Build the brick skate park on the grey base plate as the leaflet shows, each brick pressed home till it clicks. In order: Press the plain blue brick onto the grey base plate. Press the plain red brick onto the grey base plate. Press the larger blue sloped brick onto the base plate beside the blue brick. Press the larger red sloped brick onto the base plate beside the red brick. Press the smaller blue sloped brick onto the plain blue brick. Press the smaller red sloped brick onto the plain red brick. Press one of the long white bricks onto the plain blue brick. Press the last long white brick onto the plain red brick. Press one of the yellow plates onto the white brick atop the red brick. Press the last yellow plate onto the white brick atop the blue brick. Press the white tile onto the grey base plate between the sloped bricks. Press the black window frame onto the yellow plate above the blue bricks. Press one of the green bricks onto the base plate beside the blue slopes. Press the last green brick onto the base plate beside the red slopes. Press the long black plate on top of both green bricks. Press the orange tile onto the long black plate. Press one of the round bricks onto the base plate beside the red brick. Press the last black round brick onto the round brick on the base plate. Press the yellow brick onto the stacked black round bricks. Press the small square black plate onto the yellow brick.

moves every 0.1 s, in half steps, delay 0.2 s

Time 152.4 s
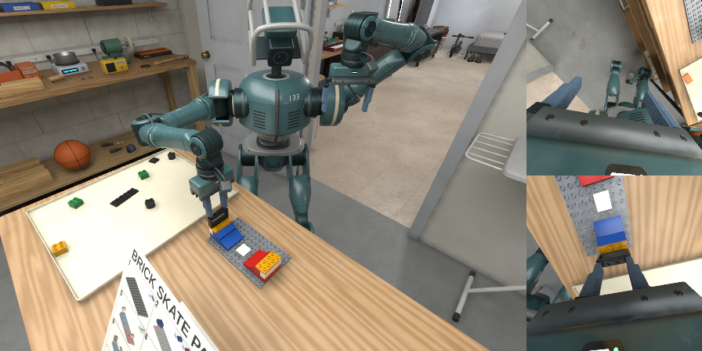C537 R467630382501600499433500426038e410592430 L559578434501600500400501499110e619540475

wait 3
R500506500
R500512500
R500518500
R500524500
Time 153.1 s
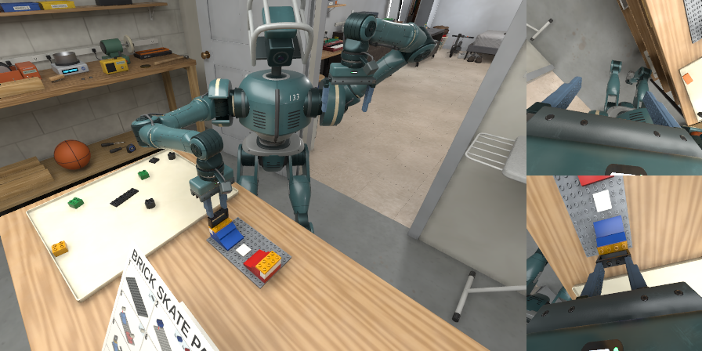C537 R467631382501600499433500426038e410592430 L559578434501600500400501499110e620540475

R500530500
R500534500
R502538500502500502500
R502540498
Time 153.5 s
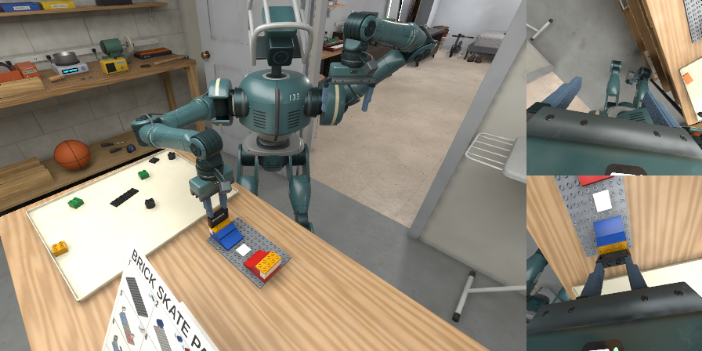C537 R467631382501600499433500426038e410592430 L559578434501600500400501499110e620540475

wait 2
R502542498502500500500
R502544498504500499500
R502546498502500498500
R502546498500500500500
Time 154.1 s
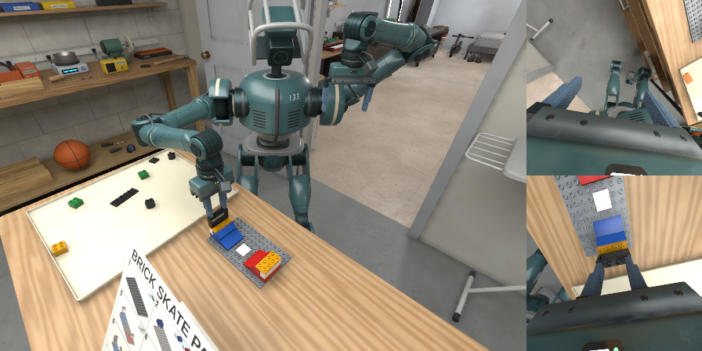C537 R467631383501600499433500426038e410593430 L559578435501600500400501499110e620540475

R502548498500500502500
R502548498500500504500
R504548499501500506500
R502548498505500505500
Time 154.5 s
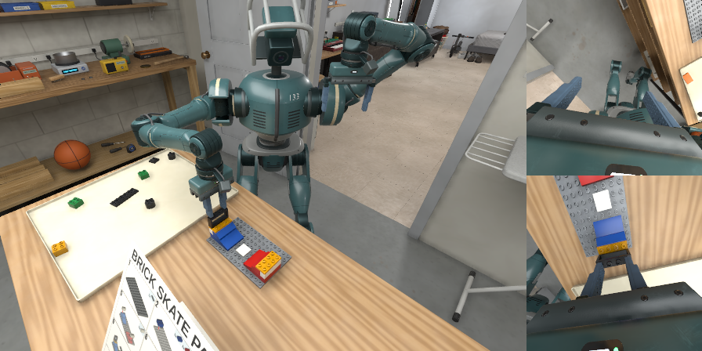C537 R467631383501600498433499426038e409593431 L559578435501600500400501499110e620540475

R502548496
R502548496502500500500
R502548496500500500500
hold
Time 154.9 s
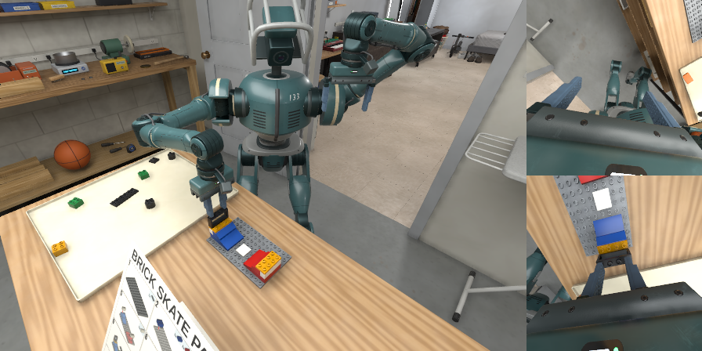C537 R467631383500600499433500426037e410593430 L559578435501600500400501499110e620540475

hold
R502550496
R502552496
R502554496
hold
R502556496
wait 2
R500554498
R500554500
R498552500
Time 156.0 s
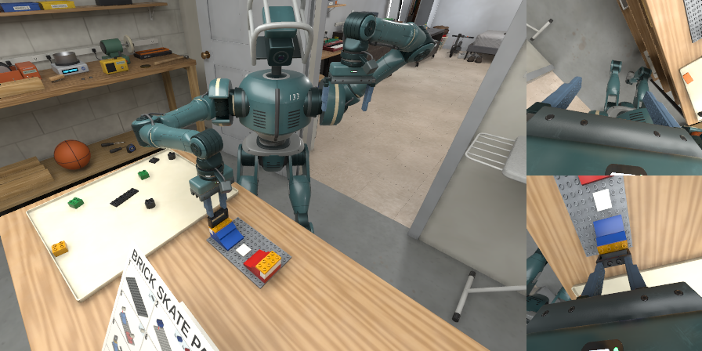C537 R467631383501600498433499426037e410593430 L559578435501600500400501499110e620540475

hold
hold
R498516500502502502500
R490488503500508500513
R467476508500522500500
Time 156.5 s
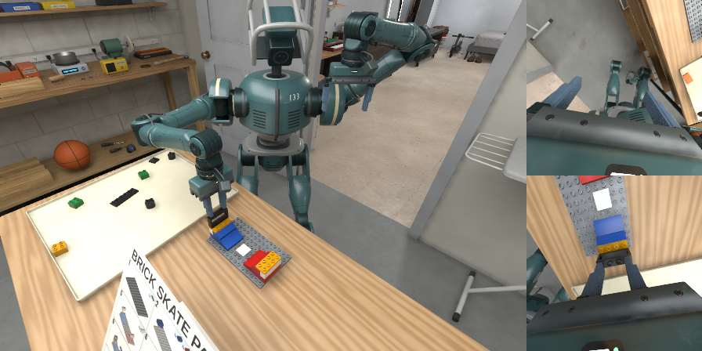C537 R467631383501600498433500426037e409593431 L559578435501600500400501499110e620540475

R440474515498538500500
R417490520500552500500
R399498522500562500500
R388502527500568502500
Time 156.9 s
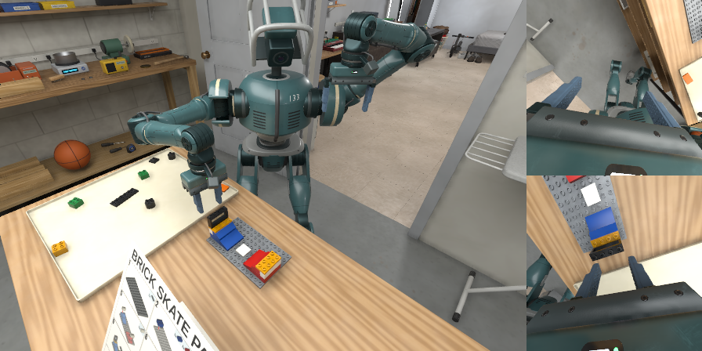C537 R460627385501600499422500437050e405592434 L559578434501600500400501499110e619540475

R379504529500574502500
R378508529502574500500
R378510529502574500500
R380510528500574500500
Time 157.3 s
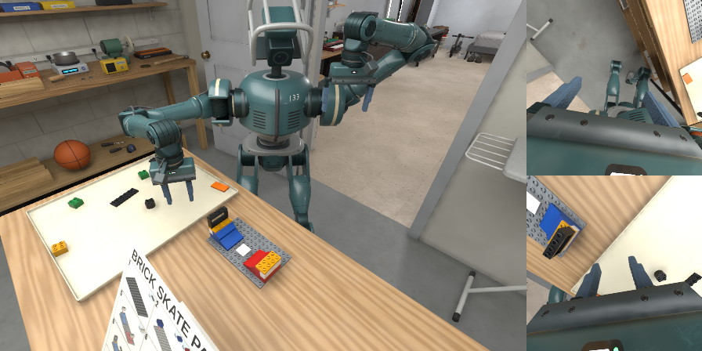C537 R437627390500600498402500482050e391592448 L559578434501600500400501499110e619540475

R378510529500574502500
R379512529502574500500
R380512528502574500500
R380512528500574502500
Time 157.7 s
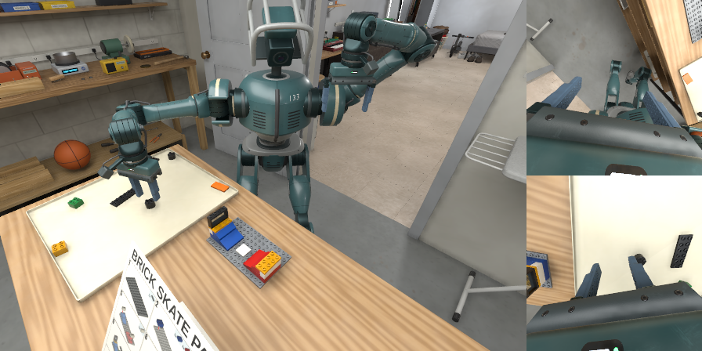C537 R410629396500600499407500536050e382594464 L559578434501600500400501499110e619540475

R379514529500574502500
R379516529500574500500
R382518528500572500500
R382518528502572500500
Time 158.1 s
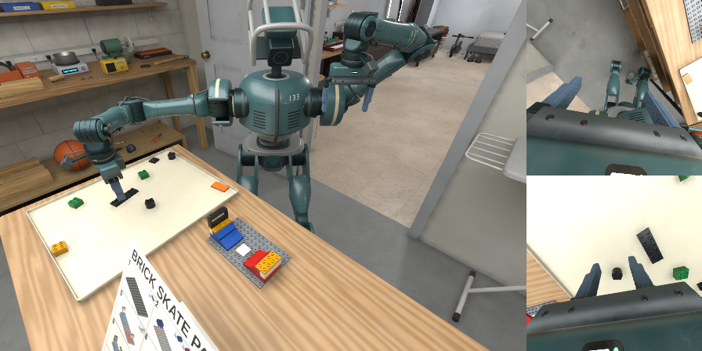C537 R384632401500600500441500580050e378594475 L559578434501600500400501499110e620540475

R384518528502572502500
R388520527500570502500
R396524524500564502500
R415524520500554502500
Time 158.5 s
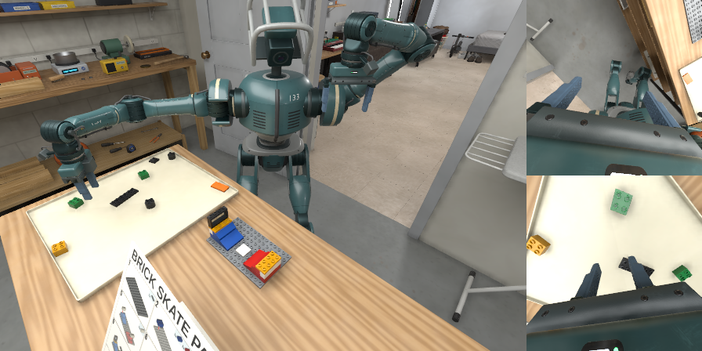C537 R359636407500600501491500600050e378595479 L559578434501600500400501499110e620540475

R436524514500542502500e504496482 Le500500500
R465524506500524502500
R486524502500512502500
hold
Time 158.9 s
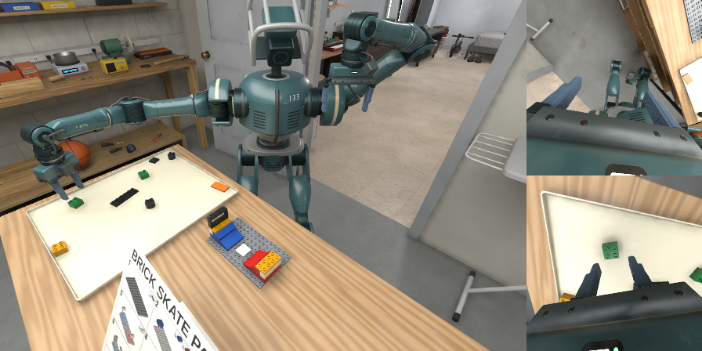C537 R340641412500600500532500595050e378595476 L559578434501600500400501499110e620540475

R500506500
hold
hold
R500510496500498498500
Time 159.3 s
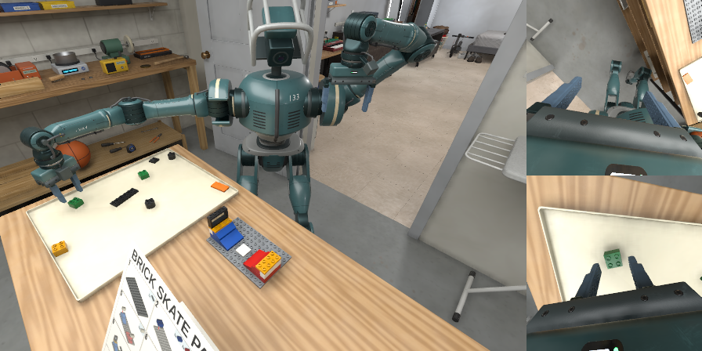C537 R338644412500600500537500593050e378595475 L559578434501600500400501499110e619540475

R500518496
R502528496
R500532498
R500526500
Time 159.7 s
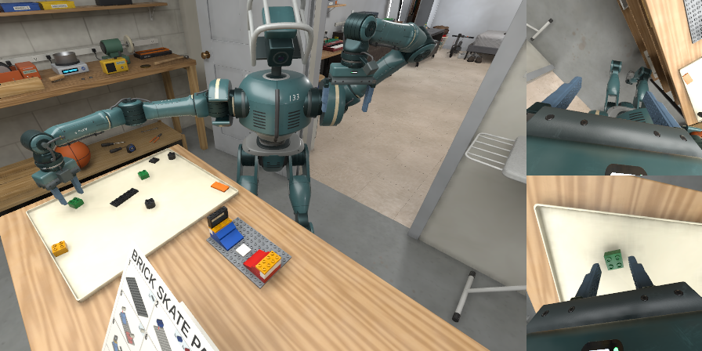C537 R338646411501600500536499593050e379596475 L559578434501600500400501499110e619540475

R500514500
R500506500
hold
hold
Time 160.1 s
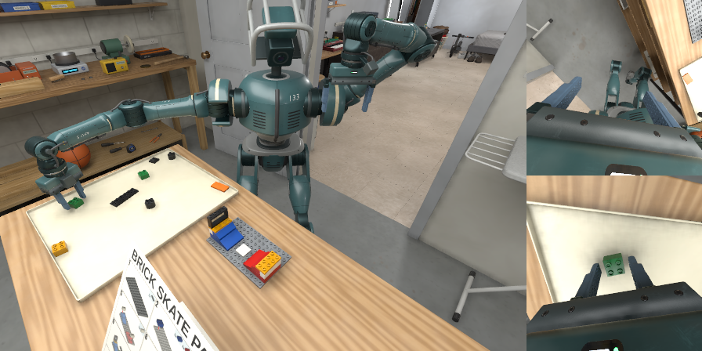C537 R338651411501600500536499593050e379597475 L559578434501600500400501499110e619540475

hold
R500500500500500500460
R500500500500500500460
R500500500500500500460
R500500500500500500461
hold
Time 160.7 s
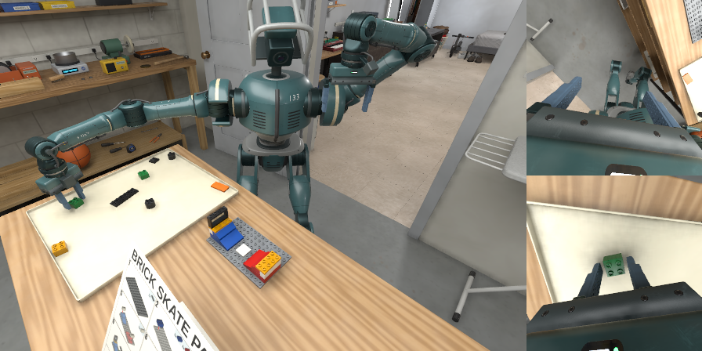C537 R338651411501600500536499593040e379597475 L559578434501600500400501499110e619540475

hold
R502492500
R504480499500498500500
R519470496500494500500
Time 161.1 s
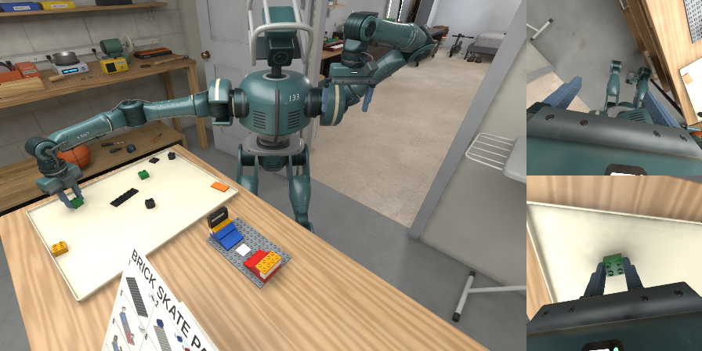C537 R338651411501600500536499593031e379597475 L559578434501600500400501499110e619540475

R543464491500490500500
R570460484500484500500
R593456479500480498500
R610456477500476498500
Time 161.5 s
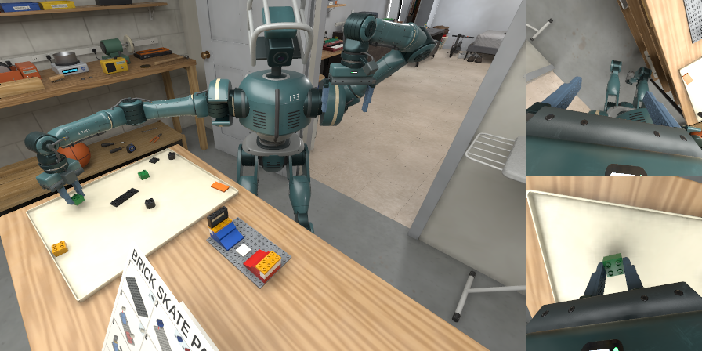C537 R343646410500600500532500595031e378596477 L559578434501600500400501499110e619540475

R620456476500474498500
R626456475500474500500
R626460473500474500500
R628464473500472498500
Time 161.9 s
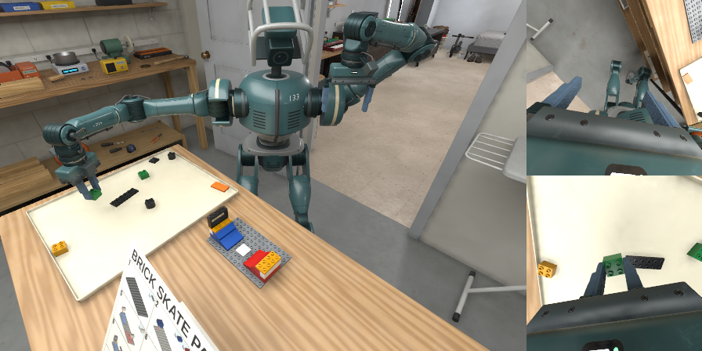C537 R365636406500600500516500599031e377595479 L559578434501600500400501499110e619540475

R628466473502472498500e512490453 Le500500500
R628468473502474498500e517488448
R628470473500474498500e521490440
R628474471500474498500e529492431
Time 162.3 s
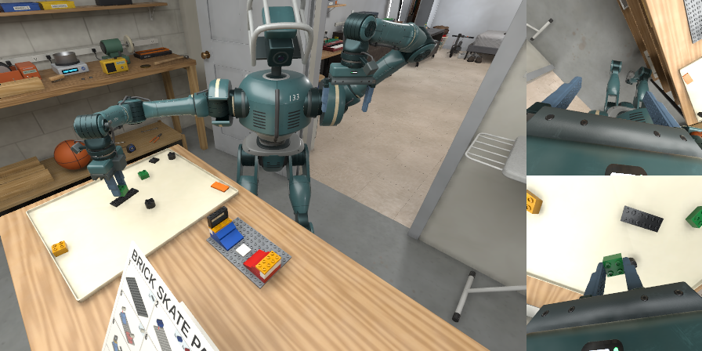C537 R392628401500600500496500600031e379594472 L559578434501600500400501499110e619540475

R628476471500474500500e535486428
R630480472500474500500e541482426
R630484474500474498500e547472429
R630490474500474498500e555462430
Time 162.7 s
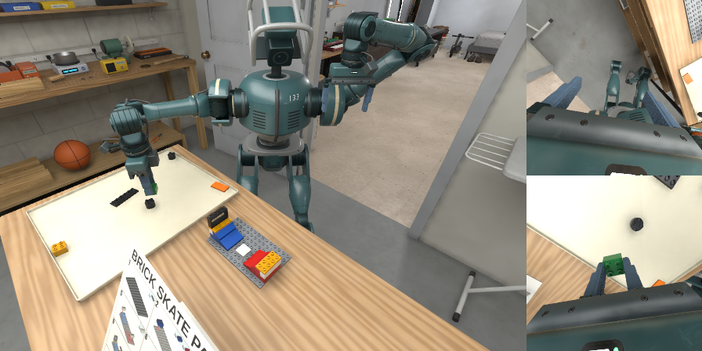C537 R420622395500600501476499597031e385591458 L559578434501600500400501499110e619540475

R630494472498474500500e563468429
R630500472498474500500e571482428
R630510474500474498500e579494429
R628524473500472498500e585502434
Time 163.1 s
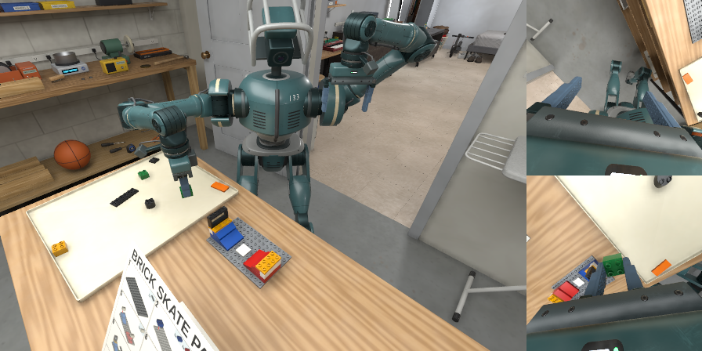C537 R448619390499600500458499591031e397584442 L559578434501600500400501499110e619540475

R624538475498472500500e588508440
R612556477498474500500e581518451
R593576481498476498500
R564584486500478498500
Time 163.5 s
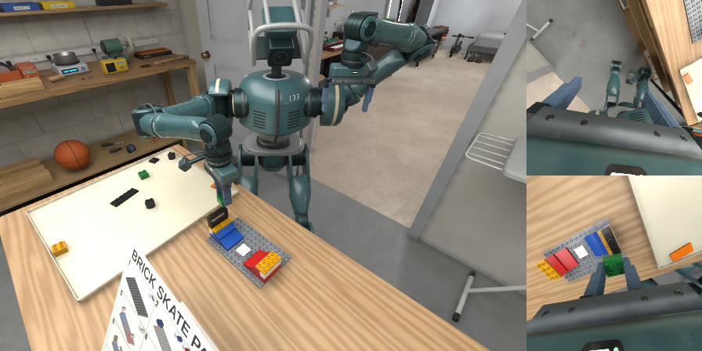C537 R476624385500600501441499580031e415584428 L559578434501600500400501499110e619540475

R535582492500482500500
R515566496498488500500
R504548499498494500500
R500528500
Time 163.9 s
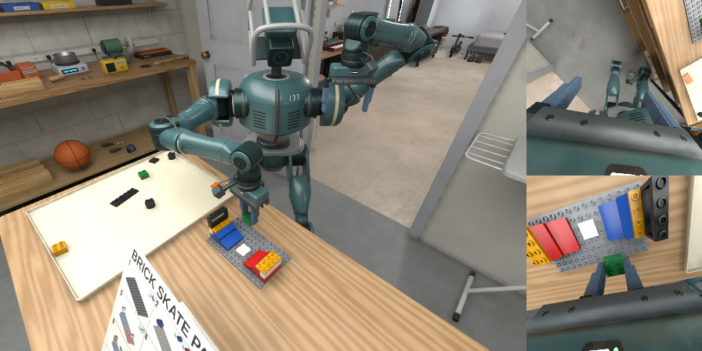C537 R491641382500600501428499570031e427591422 L559578434501600500400501499110e619540475

R498512500500498500500
R498502500
hold
hold
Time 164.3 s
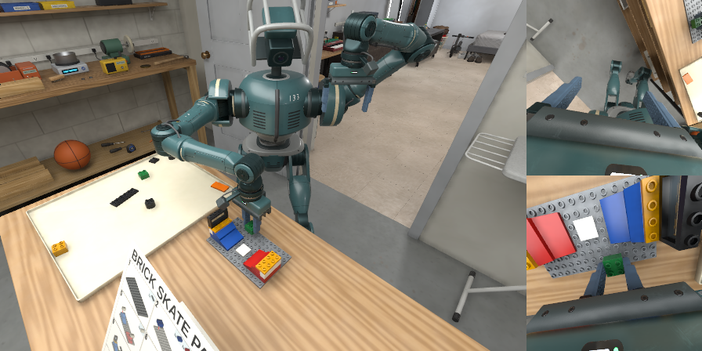C537 R491647382500600500426500567031e427594422 L559578434501600500400501499110e619540475

R500504500
R498508500
R498510502
R500508502
R500506500
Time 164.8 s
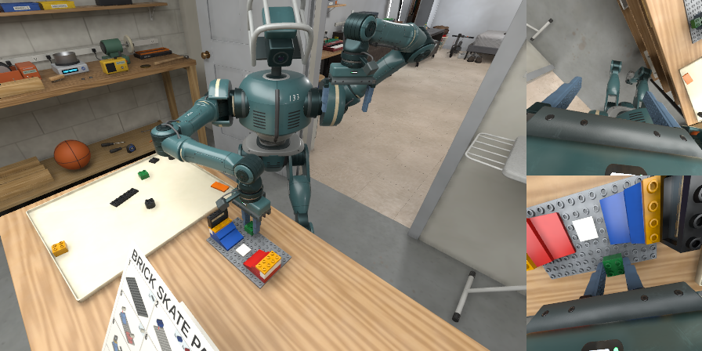C537 R491648382500600500426500567031e427595422 L559578434501600500400501499110e619540475

R500506498
hold
R500502500
hold
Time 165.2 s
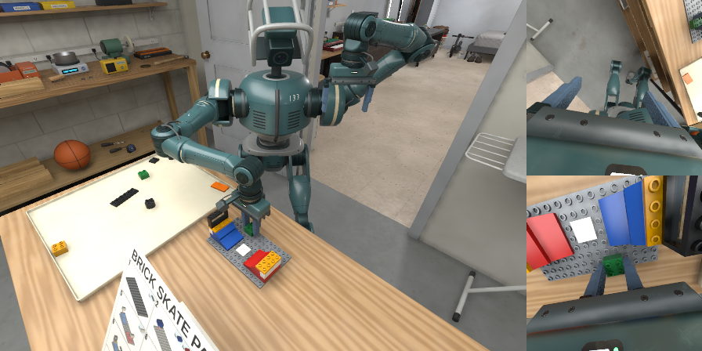C537 R491650382500600500426500567031e427596422 L559578434501600500400501499110e619540475

hold
R500506500
R500510500
R500516500
R500522500
R500524500
R500528500
R500532500
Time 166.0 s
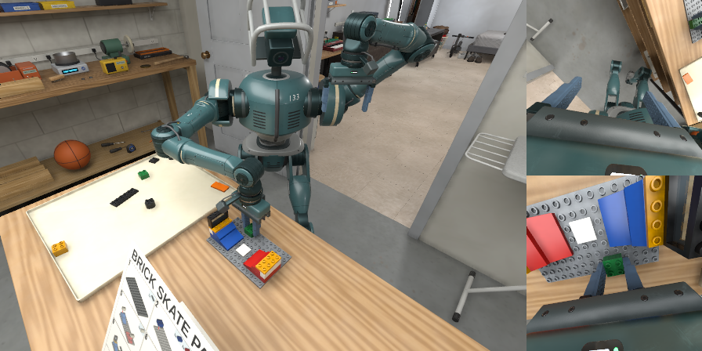C537 R491651382500600500426500567031e427596422 L559578434501600500400501499110e619540475

R500534500
R500530500
hold
hold
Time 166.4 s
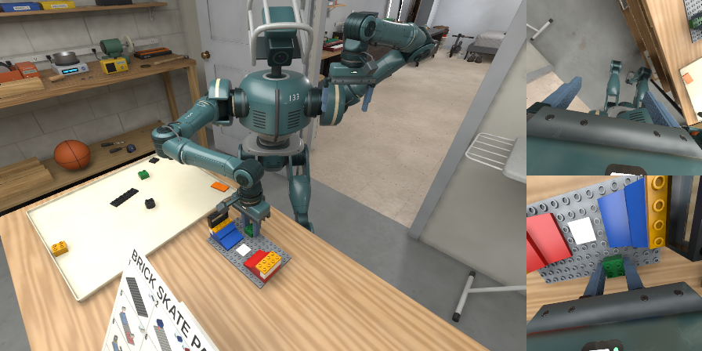C537 R491652382500600499426501567032e427597422 L559578434501600500400501499110e619540475

R500516500502500500510
R500506502
R500502500
R500496500500500500512
R500474500
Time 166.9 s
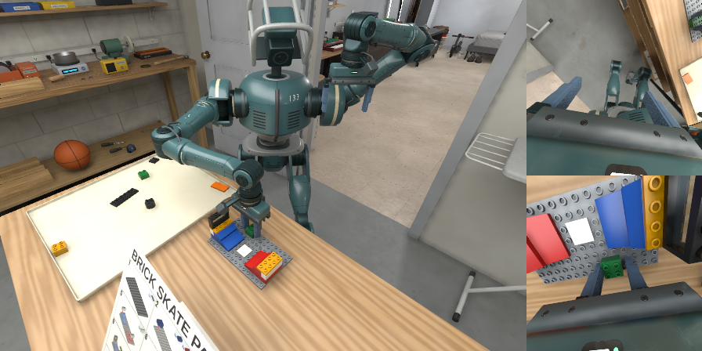C537 R491652382501600500426501567042e427597422 L559578434501600500400501499110e619541475

R498448502500502500500
R485428510500516500496
R467420522500528500500
R443426535500536500500
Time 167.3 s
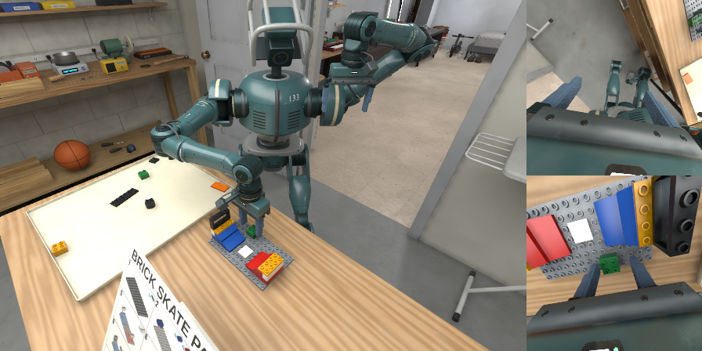C537 R491646382501600500426501568054e426594422 L559578434501600500400501499110e619540475

R424444547500538502500
R413460556500540502500
R410474561502538500500
R406484563502538500500
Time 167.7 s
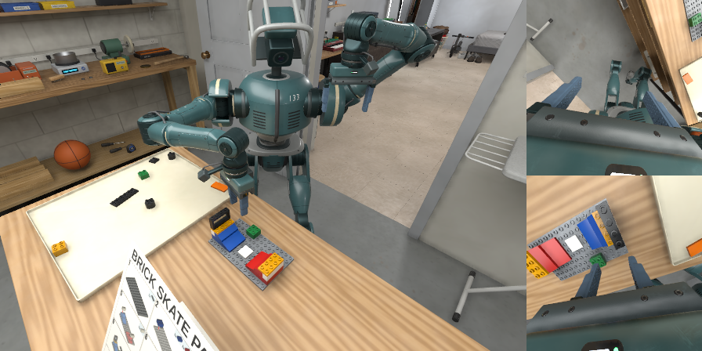C537 R480631389500600499445501584050e415588428 L559578434501600500400501499110e619540475

R404490563502538500500
R406496561502538500500
R406500563502540500500
R404502563500540500500
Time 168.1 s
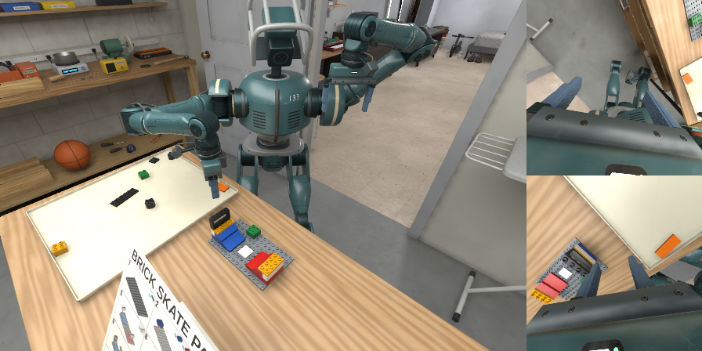C537 R460627402500600499471501596050e397587442 L559578434501600500400501499110e619540475

R404504563500538500500
R406508561502538500500
R406512561502538500500
R408512561502538500500
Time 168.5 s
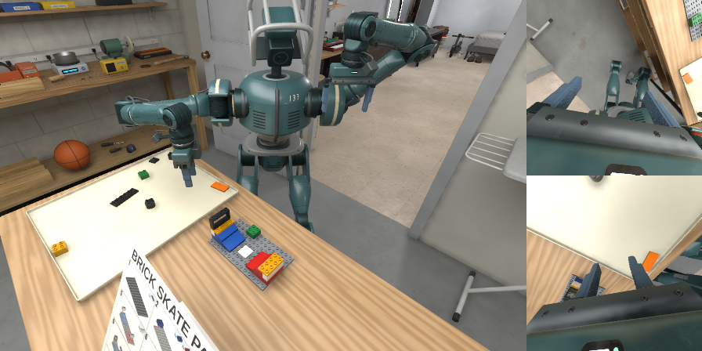C537 R439627415501600499499501600050e383590463 L559578434501600500400501499110e619540475

R406514561502538502500
R406516563502538502500
R406518563502538500500
R408520561500538500500e509518608 Le500500498
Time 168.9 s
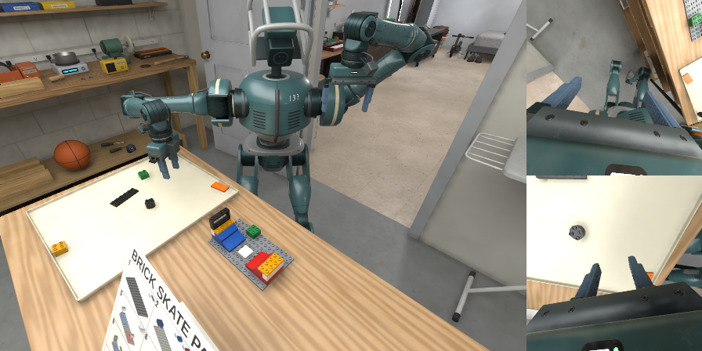C537 R419630428500600499528500596050e376593487 L559578434501600500400501499110e619540475

R408522559500538500500e516520599
R408524559500538500500e521516589
R414526558502538500500e523510575
R425528551502534502500e523508561
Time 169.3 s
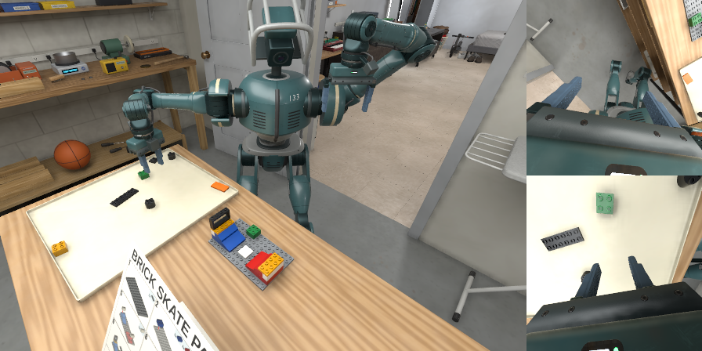C537 R399634440501600499554500584050e378597511 L559578434501600500400501499110e620540475

R441530539502526502500
R463530524500516502500
R485526510500508500500
R496514501
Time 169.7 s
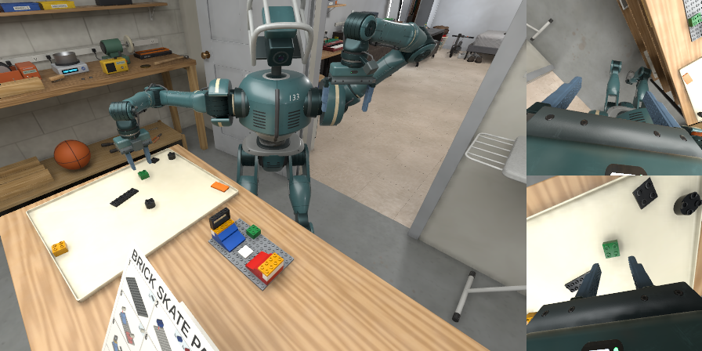C537 R383640451500600500573500569050e382599525 L559578434501600500400501499110e620540475

R500506500
hold
hold
R502510498498496502500
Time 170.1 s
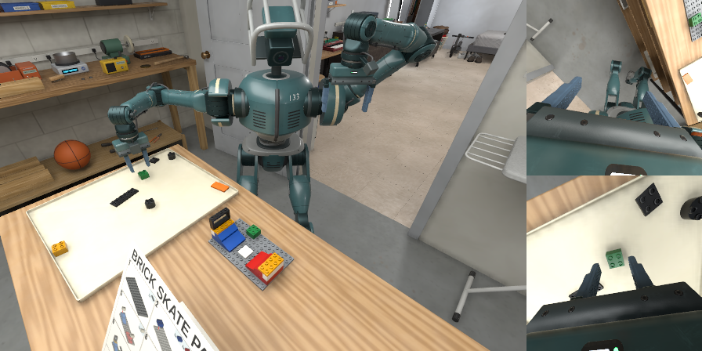C537 R381643452500600500575500566050e383599527 L559578434501600500400501499110e620540475

R506522497496494501500
R506532499
R502534500
R500526500
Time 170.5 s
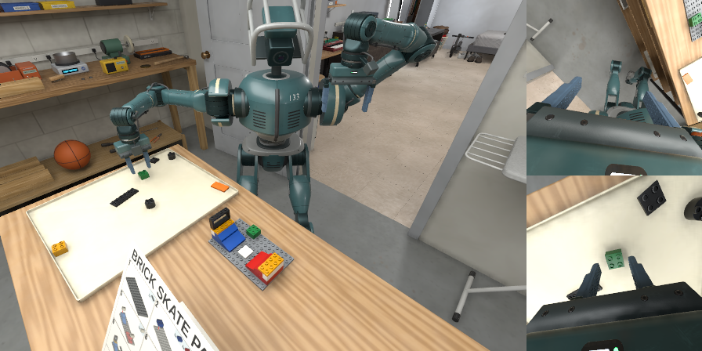C537 R381646452500600499574501568050e384599528 L559578434501600500400501499110e620540475

R500514500
R500506500
hold
hold
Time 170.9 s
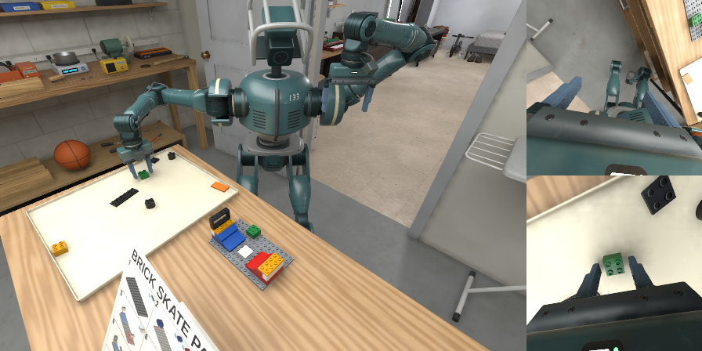C537 R382651452500600498573501568050e384598528 L559578434501600500400501499110e620540475

hold
R500498500500500500460
R500498500500500500460
R500500500500500500460
R500500500500500500460
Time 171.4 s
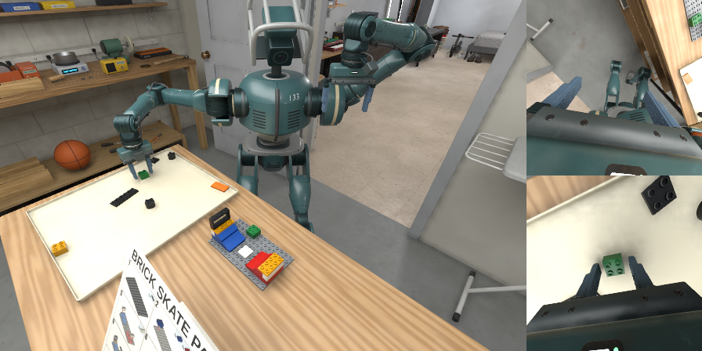C537 R382651452500600498573501568046e384598528 L559578434501600500400501499110e620540475

hold
hold
R500494500
R500482500500498500500e500506500
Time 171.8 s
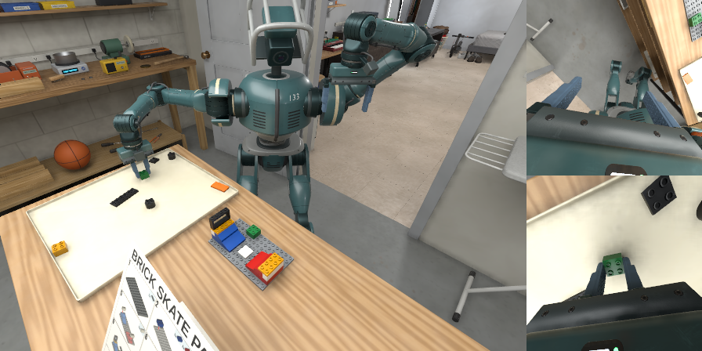C537 R382651452500600498573501568031e384598528 L559578434501600500400501499110e620540475

R507466495500488500500e497508494
R518450488500472500500e492502483
R535440476500458500500e486498468
R557436461500444498500e477496441
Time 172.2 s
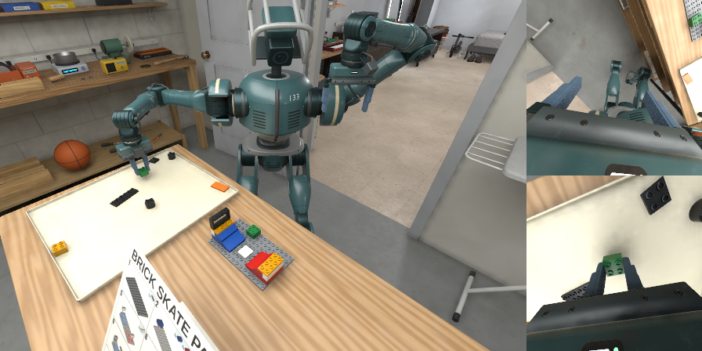C537 R382646451500600498569502572031e384599528 L559578434501600500400501499110e620540475

R577440445502436498500
R590452439502432500500
R599458432500428500500
R601466430500428498500
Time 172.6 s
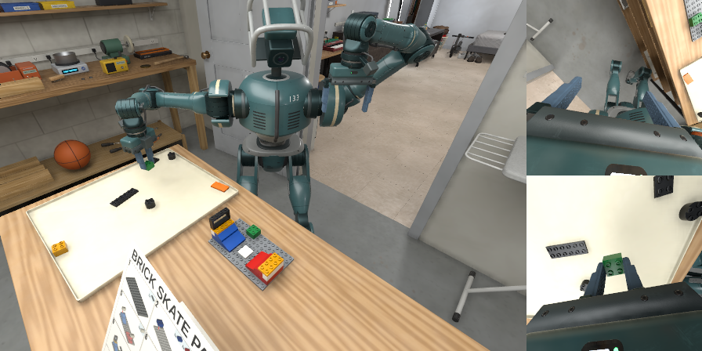C537 R396633442500600499533501594031e379598517 L559578434501600500400501499110e619541475

R601472430500428498500
R603478430500428500500e507476374
R603482430498430500500e519474375
R606486428498428498500e534472373
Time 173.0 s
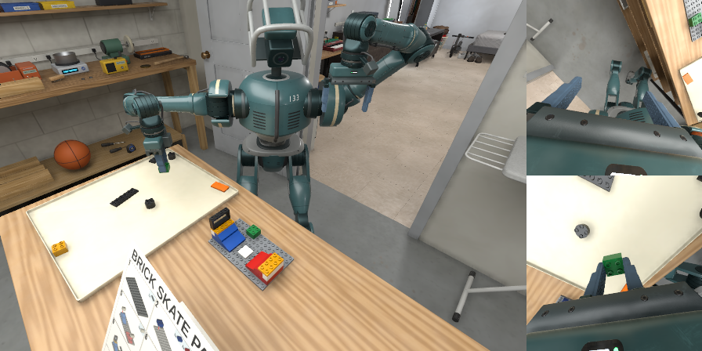C537 R418626428500600500480500598031e376594491 L559578434501600500400501499110e619541475

R606490428500428498500e543476378
R606492428500428500500
R604496428498428500500
R604500428498428500500
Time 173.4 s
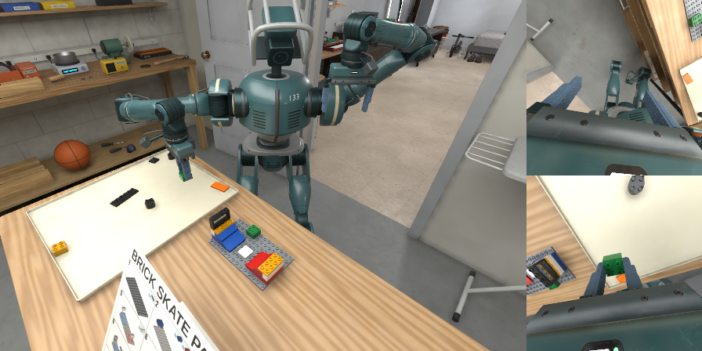C537 R441623413501600501432500574031e383588463 L559578434501600500400501499110e620540475

R606504426500428498500
R606508428500430498500
R604514428498430500500
R602518428498428500500
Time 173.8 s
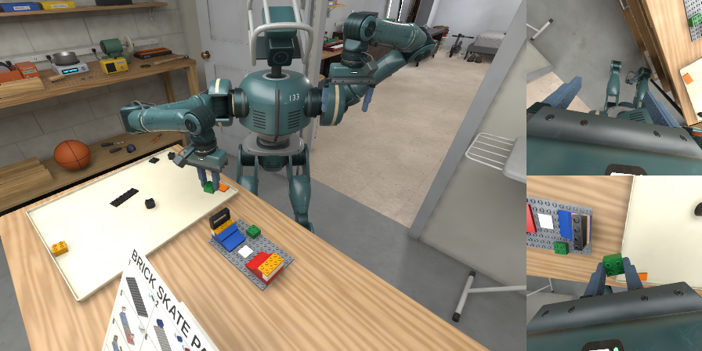C537 R463623398500600501404500528031e399586440 L559578434501600500400501499110e620540475

R602526428498428500500
R599536430498428498500
R593546435498430498500
R580556441498434500500
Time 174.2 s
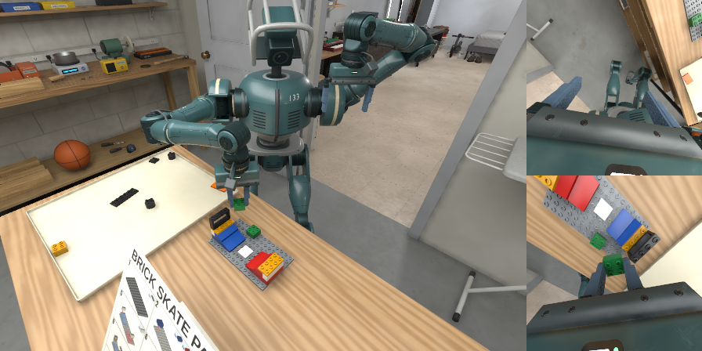C537 R486628383500600501403500475031e421587425 L559578434501600500400501499110e620540475

R562564453498442500500
R538566470498452500500
R516556484498468498500
R503542492498484498500
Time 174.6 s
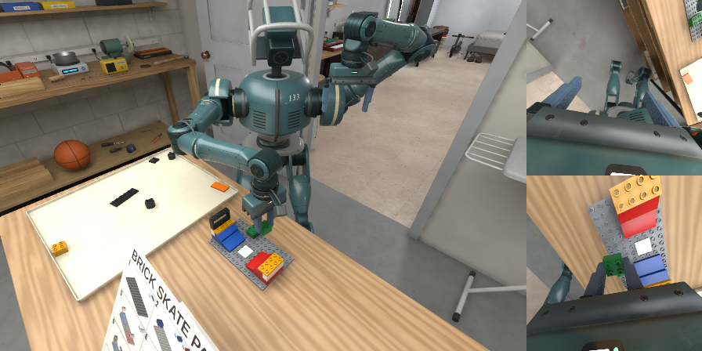C537 R502640373499600501424500435031e441591418 L559578434501600500400501499110e620540475

R498526498500494500500
R498512500
R500502500500500500500
hold
